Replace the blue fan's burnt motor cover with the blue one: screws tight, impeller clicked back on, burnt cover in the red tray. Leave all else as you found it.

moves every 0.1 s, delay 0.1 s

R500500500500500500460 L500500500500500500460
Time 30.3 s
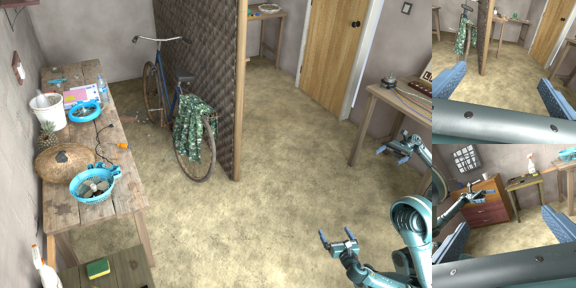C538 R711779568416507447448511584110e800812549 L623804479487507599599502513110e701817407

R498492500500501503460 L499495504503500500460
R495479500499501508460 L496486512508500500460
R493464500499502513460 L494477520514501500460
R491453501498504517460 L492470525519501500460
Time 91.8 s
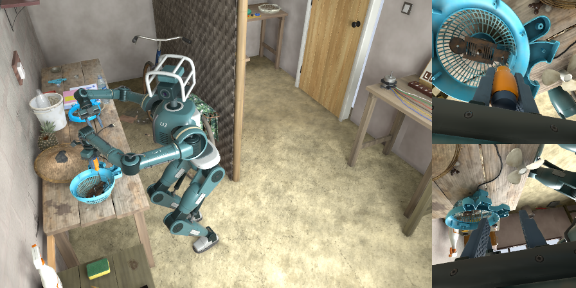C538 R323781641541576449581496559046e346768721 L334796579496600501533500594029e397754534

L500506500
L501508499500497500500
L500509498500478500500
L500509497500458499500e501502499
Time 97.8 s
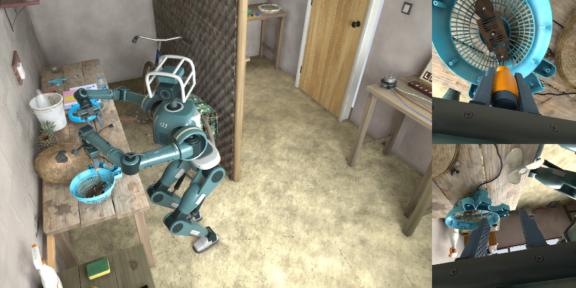C538 R323781641541576449581496559046e346769721 L334795577496600497449500586029e397754535

L499500503500554500500
L500500503500550500500
L500500502500532500500
L500500501500512500500
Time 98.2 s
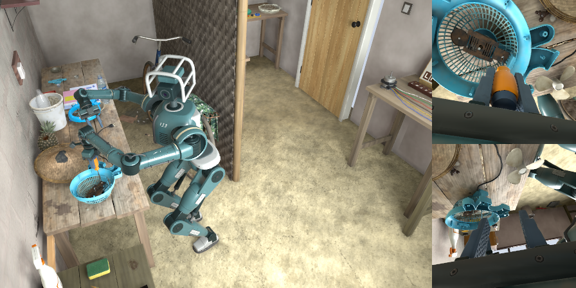C538 R323781641541576449581496559046e346769721 L334795579495600501524500597029e397754535

L500500500
hold
hold
L501502500
L501504499
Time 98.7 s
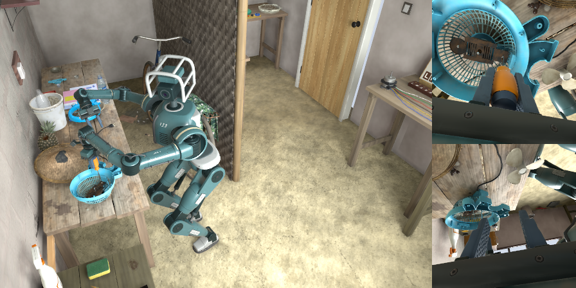C538 R323781641541576449581496559046e346769721 L334795579495600502534500594029e397755535

L501505499
L501505500
L501506500
L501508500500497500500
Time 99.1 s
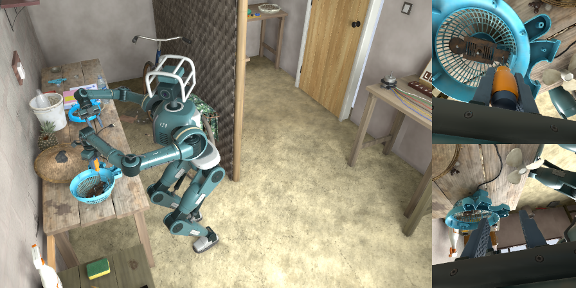C538 R323781641541576449581496559046e346769721 L334797578495600502534500594029e397756534

L500508499500478499500e501501499
L500508497500458499500
L500508496500447499500
L501508496500445498500
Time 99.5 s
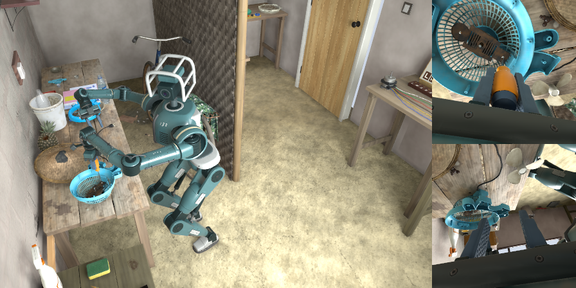C538 R323781641541576449581496559046e347768721 L334797578494600500495500600029e397755534

L502508497500444498500e500501501
L503508497500444499500
L503508497500444498500
L503508498500444498500
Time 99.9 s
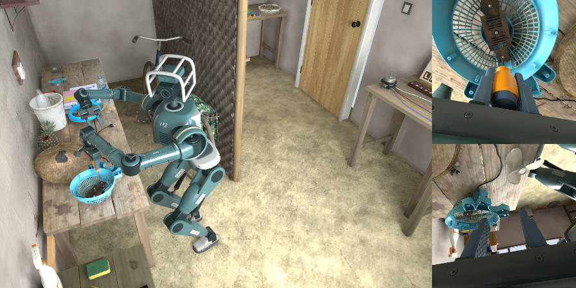C538 R323781642541576449581496559046e347768721 L335797577495600496425499566029e397755534

L504508499500444498500
L504508499500445498500e500503501
L504508500500445498500e500502501
L504508500500444498500
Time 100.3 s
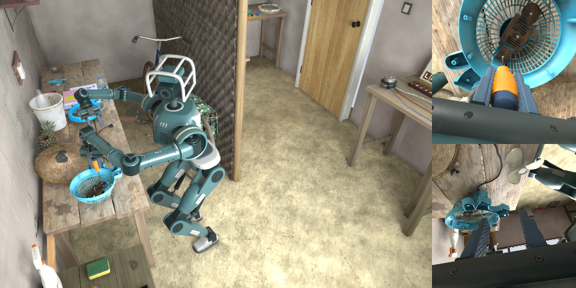C538 R323781641541576449581496559046e346768721 L336797576499600495400499492029e396755535

L503508501500444498500
L503508501500444498500
L502508502500444498500
L502508502500444498500e500505500
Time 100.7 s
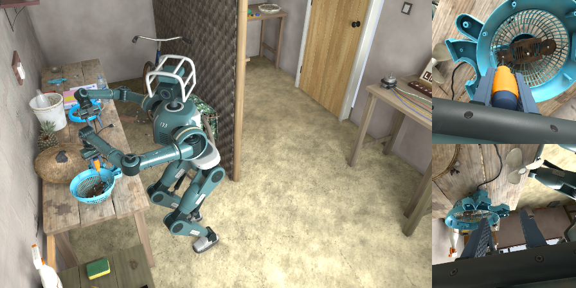C538 R323781642541576449581496559046e346769721 L338796577503600497444499417029e396757536

L502508502500444498500e500504500
L501508502500444498500e500506500
L500508502501444498500e499506500
L500508502501444498500
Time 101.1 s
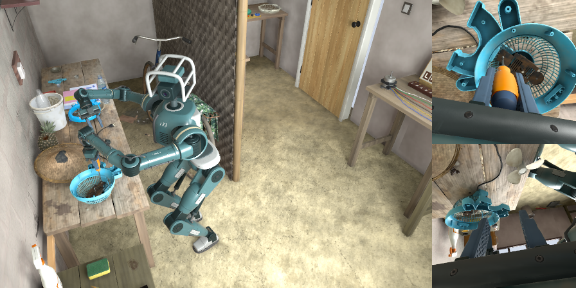C538 R323781642541576449581496559046e346769721 L338796578504600501521500402029e396757536

L499508502500444498500
L498508502500444498500
L498508502500444498500
L498508501501444498500e501505498
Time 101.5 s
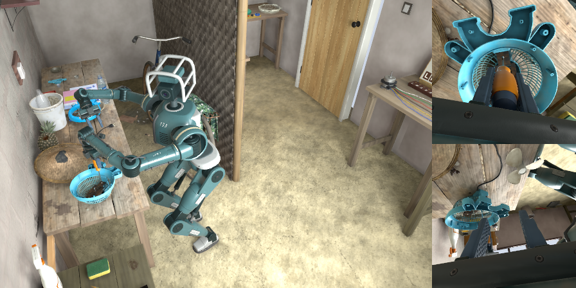C538 R323781642541576449581496559046e346769721 L337796579502600504579501438029e396759536

L498508500501444498500
L497508499501444498500
L497508499500444498500
L498508499500447498500
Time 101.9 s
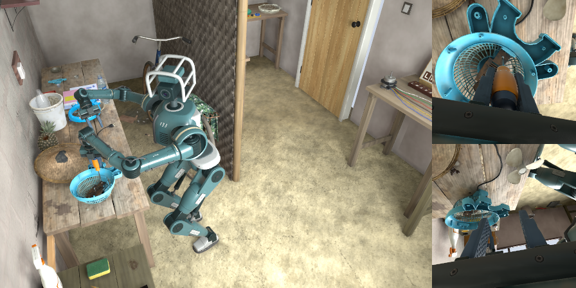C538 R323781641541576449581496559046e346769721 L336796580498600505599501514029e396760535

L499506499500466499500
L499503499
L499498499
L500495500500502499500e499493501
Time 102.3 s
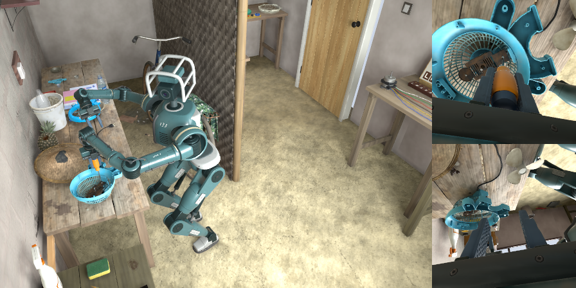C538 R323781641541576449581496559046e346769721 L335796579497600504586500551029e396761535

L501494501500521500500e500492500
L502497501500542501500
L503500501500552500500
L503500500500554500500
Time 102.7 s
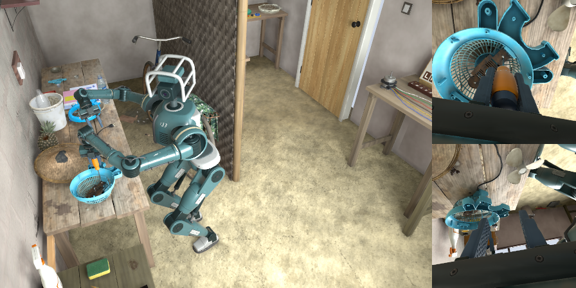C538 R323781641541576449581496559046e346768721 L336795580500600505600500503029e396759536

L503500500500554500500
L503500499500554501500e500494499
Re500499500 L503500498500554501500e501486498
L503499498500554500500
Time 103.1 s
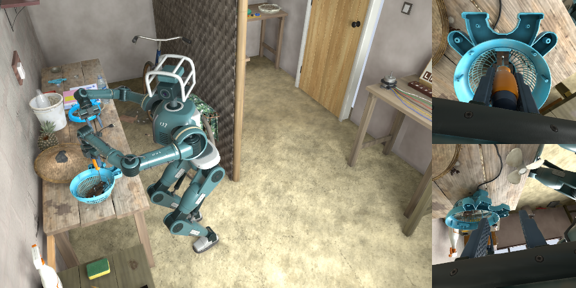C538 R323781641541576449581496559046e347768721 L337795579503600504578500437029e396758536

L502500497500554500500
L501500497500554500500e500496501
L501500497500554501500
L500500497500554501500
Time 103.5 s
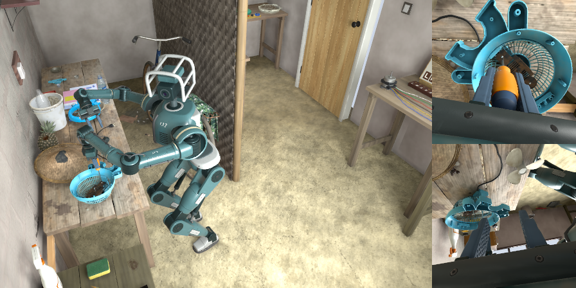C538 R323781641541576449581496559046e347768721 L338795578505600500510500400029e396755536

L499500497500554500500
L499500497500554500500
L498499498500554501500e501496499
L498500498500554501500
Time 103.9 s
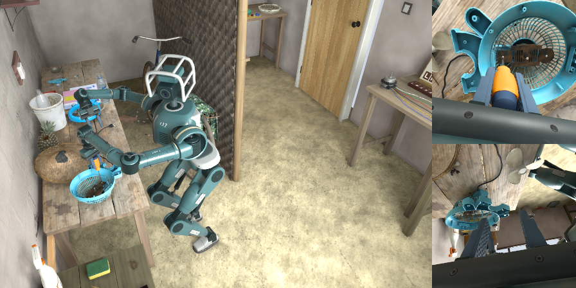C538 R323781641541576449581496559046e347768721 L337795577504600497435500424029e396754536

L497500498500554500500
L497500499500554500500
L497500500500554501500e501497498
L497500500500553501500
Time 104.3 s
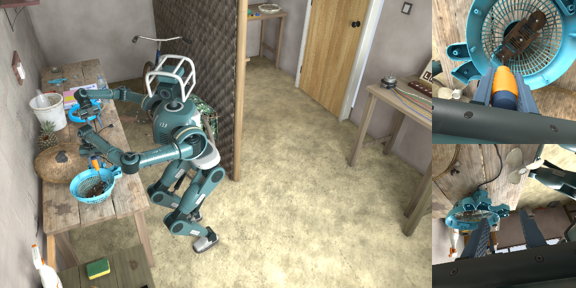C538 R323781641541576449581496559046e346769721 L336795576500600495400500493029e396754536

L497500500500554501500
L497500501500554501500
L497500502500554500500e502499498
L498500502500554500500
